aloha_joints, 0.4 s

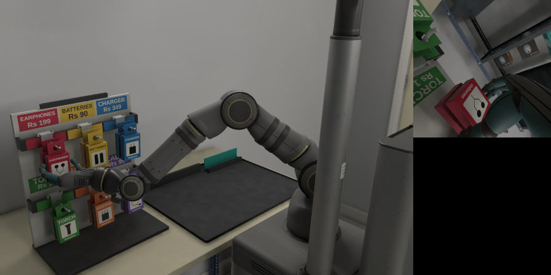R joints -42 44 13 89 13 -55 -116, 521 472 280, 98 3 21, -3 100 0, 65, tips 12 0 105, 18 78 105, 4 78 106. Torso joints 580. Base. Camera -408 795 682, 70 -63 -34, -67 -74 0
[-0.740, 0.768, 0.230, 1.561, 0.231, -0.969, -2.027, 0.81, 0.012, 0.000, 0.105, 0.018, 0.078, 0.105, 0.004, 0.078, 0.106, 0.580, 0.000, 0.000, 0.000]

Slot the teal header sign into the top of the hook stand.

[-0.775, 0.705, 0.248, 1.674, 0.287, -1.034, -2.058, 0.81, 0.012, 0.000, 0.105, 0.018, 0.079, 0.105, 0.004, 0.078, 0.106, 0.580, 0.000, 0.000, 0.000]
